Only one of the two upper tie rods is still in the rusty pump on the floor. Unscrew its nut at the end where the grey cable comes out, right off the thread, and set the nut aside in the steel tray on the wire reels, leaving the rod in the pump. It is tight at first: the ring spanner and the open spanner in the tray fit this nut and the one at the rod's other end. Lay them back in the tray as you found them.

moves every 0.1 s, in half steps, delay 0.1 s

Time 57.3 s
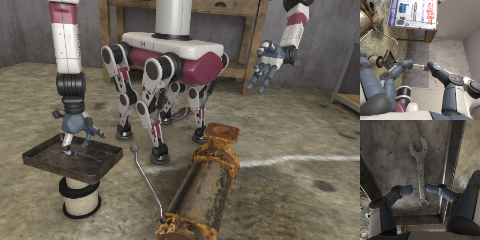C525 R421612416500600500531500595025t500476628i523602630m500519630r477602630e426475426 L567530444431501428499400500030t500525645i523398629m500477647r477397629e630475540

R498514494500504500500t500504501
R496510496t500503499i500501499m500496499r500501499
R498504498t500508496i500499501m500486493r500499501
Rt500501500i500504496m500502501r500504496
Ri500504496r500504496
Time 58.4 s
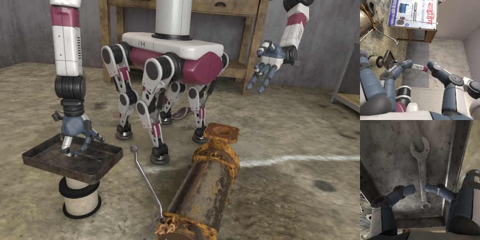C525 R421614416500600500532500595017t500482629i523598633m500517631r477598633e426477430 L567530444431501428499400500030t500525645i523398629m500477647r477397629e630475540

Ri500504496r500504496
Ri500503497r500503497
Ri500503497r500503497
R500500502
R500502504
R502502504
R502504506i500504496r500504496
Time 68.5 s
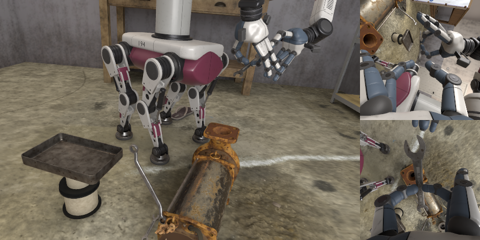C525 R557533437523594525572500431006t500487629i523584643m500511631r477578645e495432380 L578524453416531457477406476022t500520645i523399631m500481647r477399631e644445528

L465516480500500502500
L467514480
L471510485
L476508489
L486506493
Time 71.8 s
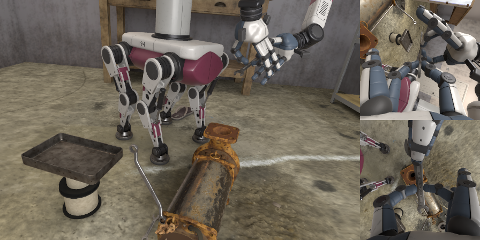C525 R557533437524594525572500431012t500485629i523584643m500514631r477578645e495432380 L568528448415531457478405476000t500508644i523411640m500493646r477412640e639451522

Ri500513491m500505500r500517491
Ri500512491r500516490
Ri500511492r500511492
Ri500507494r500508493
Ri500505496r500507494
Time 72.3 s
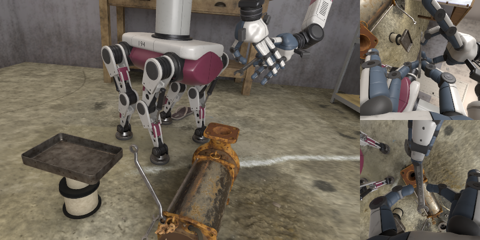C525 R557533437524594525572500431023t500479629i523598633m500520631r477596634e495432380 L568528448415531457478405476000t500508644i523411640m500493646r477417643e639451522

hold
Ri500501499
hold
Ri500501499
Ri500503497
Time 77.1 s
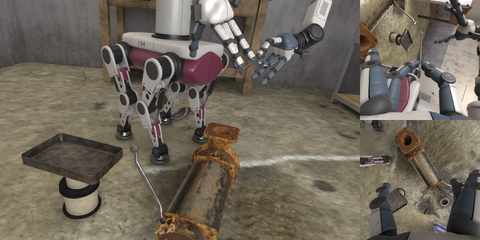C525 R520526398518597515562501422126t500424645i523601631m500574647r477602629e445422386 L568527448415531457478405476000t500508644i523411640m500493646r477417643e639450522

R454558460479530513500e498522502
R448560458477534513500e494526504
R444560457473536511500e492528506
R442560457472536507500e494528506
R440558457470538503500e494526506
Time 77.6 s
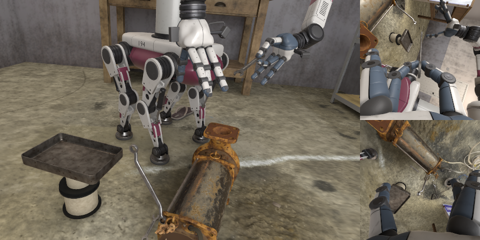C525 R508540388509599495540492409126t500424645i523601631m500574647r477602629e444428387 L568528448415531457478405476000t500508644i523411640m500493646r477417643e639451522

R440556461470538499500e490532510
R442550465470536493500
R443546471471534487500
R445542477471532483500
R451536488475528479500
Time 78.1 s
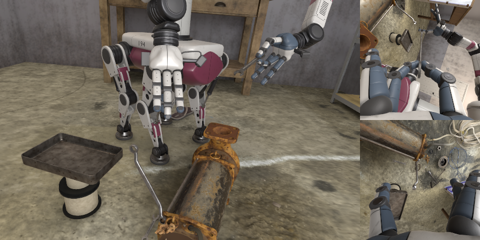C525 R490555377506593465504464407126t500424645i523601631m500574647r477602629e441437390 L568528448415531457478405476000t500508644i523411640m500493646r477417643e639451522

R454530496479524473500
R458528506483520469500
R463524516488518467500
R467520524494514468500e479522519
R470516533498510466500e477518521
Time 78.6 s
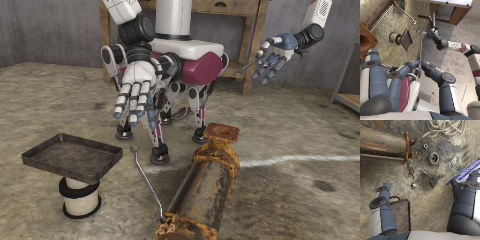C525 R479563378520583448475453415126t500424645i523601631m500574647r477602629e437443394 L568528448415531457478405476000t500508644i523411640m500493646r477417643e639451522

R472514539503508468500e479516519
R476512543507506468500e481512517
R476510547511504470500e483510515
R478506547513504475500e485508513
R480506545513502479500e487506511
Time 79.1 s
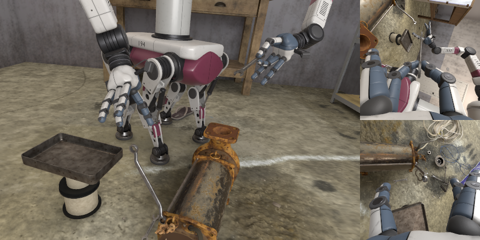C525 R474566388537578450460465415126t500424645i523601631m500574647r477602629e433445398 L568528448415531457478405476000t500508644i523411640m500493646r477417643e639451522

R484504541513502483500e489508512
R486502537513500485500e492502508
R489502530511500488500e494502506
R491502520506500492500e494502506
R495500512504500496500
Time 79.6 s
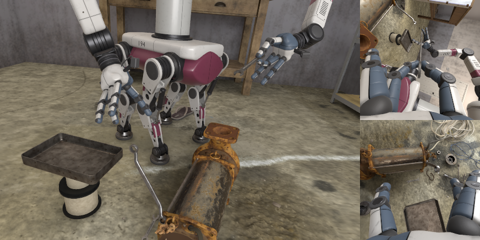C525 R470567399549577458454481413126t500424645i523601631m500574647r477602629e430446400 L568528448415531457478405476000t500508644i523411640m500493646r477417643e639451522

hold
hold
hold
Le498494492
Le497480476
Le494470462
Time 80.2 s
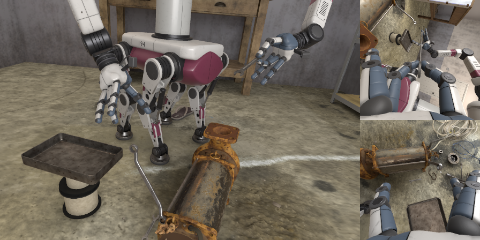C525 R469567400550577459454484413126t500424645i523601631m500574647r477602629e429446401 L568528448415531457478405476000t500508644i523411640m500493646r477417643e639450521

Le492466456
Le488466451
Rt500503500i500502498m500498500 L498502500e484468451
Rt500512500m500489500 L484510501506496494500e486478465
Rt500513500m500488500 L464524502515490487500e491492484
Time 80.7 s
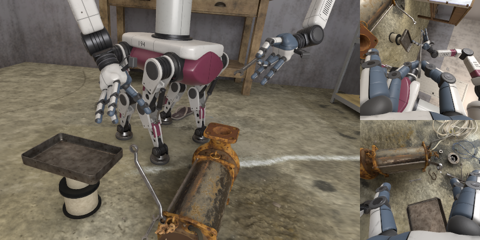C525 R469567400550577460454484413126t500426645i523600631m500572647r477602629e429446401 L568528448415531457478406475000t500508644i523411640m500493646r477417643e636441508

Rt500511500m500489500 L448536504519488481500e494506494
Rt500508500m500490500 L442542503521486477500
Rt500506500m500489500 L442544503523484475500
Rt500505500m500490500 L440542505523484475500
Rt500506500m500490500 L438542505523486477500
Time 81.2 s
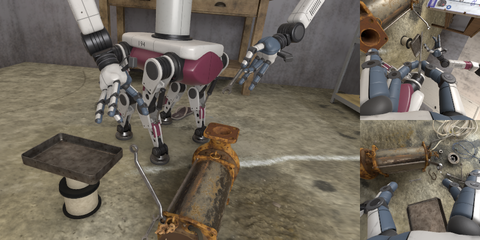C525 R469567400550577460454484413094t500441645i523600632m500553647r477602629e429446401 L554539448429554455465417455000t500508644i523411640m500493646r477417643e634449510

Rt500507500m500489500 L438544505523486477500
Rt500508500m500489500 L442544505523486475500
Rt500509500m500489500 L446544503523484475500
Rt500509500m500488500 L444544501523482475500m500543466r500501500
Rt500509499m500488499 L440546501523482475500
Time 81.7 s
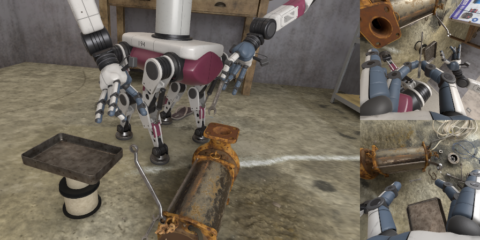C525 R469567400550577460454484413072t500450645i523600632m500539647r477602629e429446401 L540549450446575461457435437000t500508644i523411640m500493646r477417643e626472520

Rt500509499m500487499 L440546501523484475500r500502501
Rt500508500m500494500 L440544501523484475500r500503501
Rt500511500m500495500 L440544503523484475500
Rt500512500 L440548503521486475500
Rt500512500 L446560499521486477500r500502501
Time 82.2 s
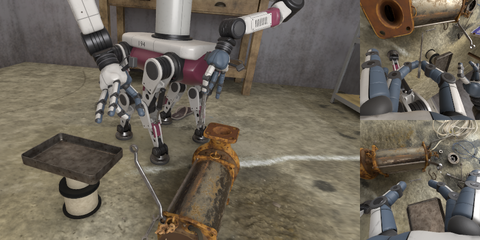C525 R469567400550577460454484413043t500464645i523600632m500525647r477602629e429446401 L523563451472592474456463418000t500508644i523411640m500493646r477421644e599486508

Rt500502499m500496499 L458576498519488481500
Rt500510497i500501499m500481494r500497503 L480580495513492487500
Rt500505500i500503497m500500501r500501500 L502574494
Rt500511498i500501499m500488496r500498502 L510558494
Rt500501501i500504496m500509502r500501499 L510542496
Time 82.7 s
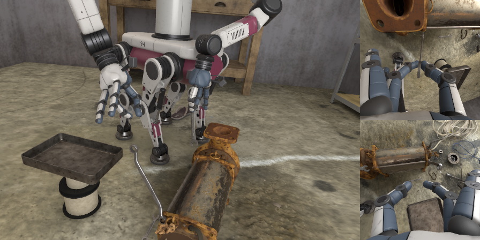C525 R469567400550577460454484413023t500475644i523599632m500516645r477602630e429446401 L517583450486598483459479411000t500508644i523411640m500493646r477422645e581490504

Rm500508502 L506522496
Ri500504496r500504497 L502508500
Ri500503498
Rr500502498
Ri500503497
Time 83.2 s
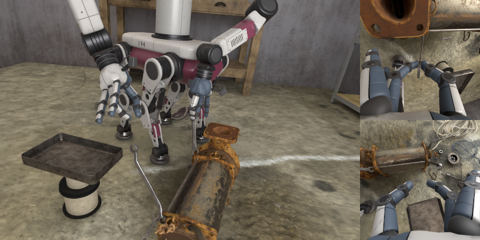C525 R469567400550577460454484413029t500476645i523600631m500523647r477602629e429446401 L518587450486597483459478411000t500508644i523411640m500493646r477422645e579491504

L502502498500498498500
L506506496504498496500
L506508496504498496500
hold
L500500500500500498500
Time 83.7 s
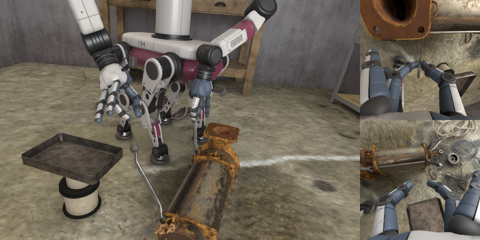C525 R469567400550577460454484413029t500476645i523602629m500523647r477603629e429446401 L519588449488598485460481410000t500508644i523411640m500493646r477422645e578490504

hold
hold
hold
L500500498e498506508
Le493514518
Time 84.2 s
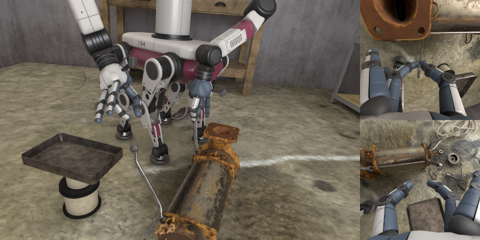C525 R469567400550577460454484413029t500476645i523603629m500523647r477603629e429447401 L519588449489598485460481410000t500508644i523411640m500493646r477422645e577491504

Le491518524
L502504500
L504510496e487510513
L506512494e486506509
L504512494e488502501
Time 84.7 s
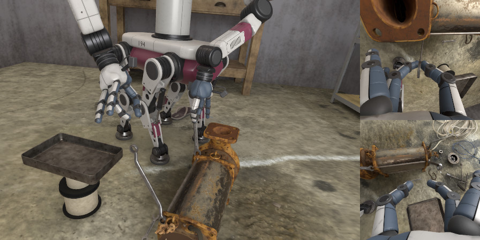C525 R469567400550577460454484413029t500476645i523603629m500523647r477603629e429446401 L520589448488598485460481410000t500508644i523411640m500493646r477422645e574494508

L506514494
L506514494
L504510494
hold
hold
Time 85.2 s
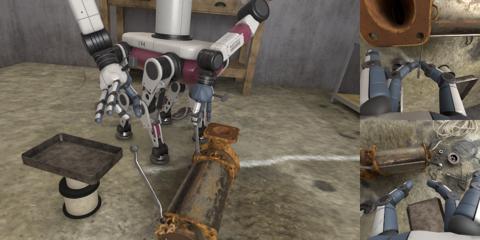C525 R469567400550577459454484413029t500476645i523603629m500523647r477603629e429447401 L521592447488598485459481411000t500508643i523411640m500493646r477422645e573494507

L502502498t500475485m500540469
L500500498t500488494m500521489
Lt500501500m500500501
Lt500502500m500499500
Lt500502500m500498500
Lm500499499
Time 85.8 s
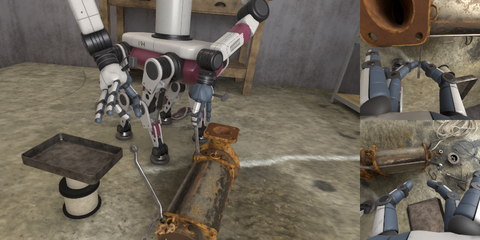C525 R469567400550577460454484413029t500476645i523603629m500523647r477603629e429447401 L521591447489598485460481411002t500510644i523411640m500491647r477422645e572494507

hold
L498496502
L498488508
L498482510
L497482512
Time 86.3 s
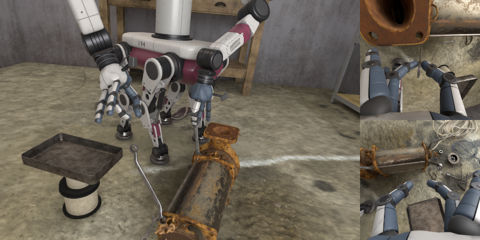C525 R469567400550577460454484413029t500476645i523603629m500523647r477603629e429446401 L520590448489598485460481410004t500511644i523411640m500489646r477422645e575494508

L498486508
Lt500499500
hold
hold
L498498502t500498501i500486489m500504500r500475484
L496498504t500498501
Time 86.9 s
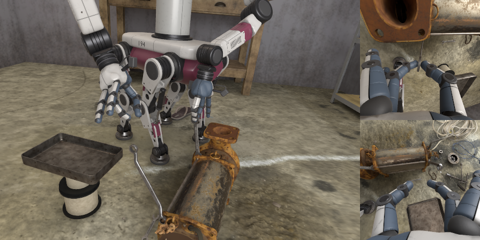C525 R469567400550577460454484413029t500476645i523603629m500523647r477603629e429447401 L520588449489598485460481410003t500510644i523411640m500489646r477421645e576494509

Lt500497501m500504500
Lt500497498i500496496m500506497
Lt500488494i500502501m500519490r500501501
Lt500485493i500506505m500522488r500506505
Li500506505r500508506
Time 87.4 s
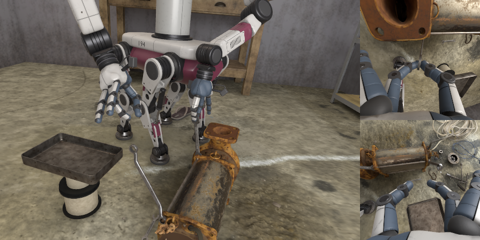C525 R469567400550577460454484413029t500476645i523603629m500523647r477603629e429447401 L520588450489598485460481410000t500507644i523400631m500495645r477399631e576494509

R501504488 Lt500487494i500506505r500507506
R501510468500502502500 Li500506505r500507505
R502516450502502502500 Li500507505r500507504
R503518442502502502500 Li500507504r500506504
R503520438502502502500 Li500504503r500506504
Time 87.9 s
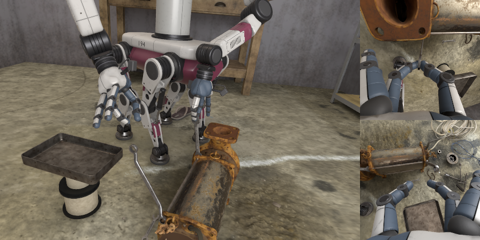C525 R469569394549577460454484413029t500476645i523603629m500523647r477603629e430447400 L520588449489598485460481410000t500506644i523408638m500494645r477410639e576494509

R505522440502502502500 Li500505503r500507504
R509526444502502502500 Li500505503r500504502
R514532453502502502500 Li500502501
R518534463 Li500501501r500502501
R517530477 Li500501501r500503501
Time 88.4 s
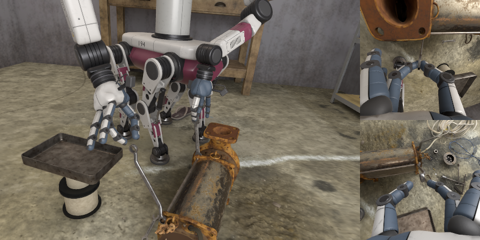C525 R471575379547579460452485413029t500476645i523603629m500523647r477603629e435451399 L520588449489598485460481410000t500506644i523416643m500494645r477417643e576494509

R511520488 Li500501500
R504510496 Li500497498r500502501
Li500497498r500502501
Li500501500
Li500501501
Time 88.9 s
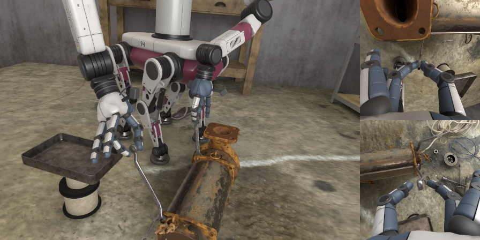C525 R474580376547579460452485413029t500476645i523603629m500523647r477603629e438455399 L520588449489598485460481410000t500506644i523414641m500494645r477421645e576494509

Rt500503501m500495500 Li500502501
Rt500504501
Rt500505500m500494500 Li500499499
Rt500506500m500494500 Li500501500
Rt500506500m500494500 Li500502501
Rt500506500m500494500 Li500503501
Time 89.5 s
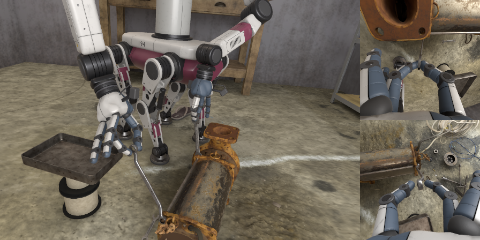C525 R474580376547579460452485413019t500480645i523603629m500517647r477603629e438455399 L520588449489598485460481410000t500506644i523416642m500494645r477422645e576494509

Rt500506500m500494500 Li500503501
Rt500506500m500494500 Li500503501
Rt500506500m500494500 Li500504501
Rt500501499m500496499
Rt500505497i500498502m500491495r500498502
